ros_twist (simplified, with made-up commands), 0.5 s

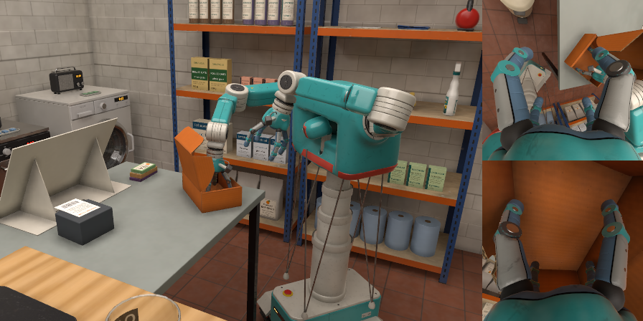R 551 -8 831, 12 1 -99, 87 -49 10, 126, tips 0 -74 122, 73 0 123, 0 73 123, -74 0 122. L 449 205 1045, 29 -20 -93, 95 -1 30, 108, tips 0 61 123, 61 0 123, 0 -60 124, -61 0 123. Base. Camera 976 1266 1424, -37 -87 -34, -92 39 2

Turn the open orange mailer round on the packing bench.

right_twist: {linear: {x: 0.014, y: -0.023, z: 0.001}, angular: {x: 0.00, y: 0.01, z: 0.56}}
right_gripper: {position: 0.126}
right_thumb: {thumb_x: 0.000, thumb_y: 0.000, thumb_z: 0.000}
right_index: {index_x: 0.000, index_y: 0.000, index_z: 0.000}
right_middle: {middle_x: 0.000, middle_y: 0.002, middle_z: -0.001}
right_ring: {ring_x: 0.000, ring_y: 0.000, ring_z: 0.000}
left_twist: {linear: {x: -0.006, y: 0.011, z: -0.003}, angular: {x: 0.17, y: -0.01, z: -0.41}}
left_gripper: {position: 0.108}
left_thumb: {thumb_x: 0.000, thumb_y: 0.000, thumb_z: 0.000}
left_index: {index_x: 0.000, index_y: 0.000, index_z: 0.000}
left_middle: {middle_x: 0.000, middle_y: 0.000, middle_z: 0.000}
left_ring: {ring_x: 0.000, ring_y: 0.000, ring_z: 0.000}
cmd_vel: {linear: {x: 0.000, y: 0.000}, angular: {z: 0.000}}
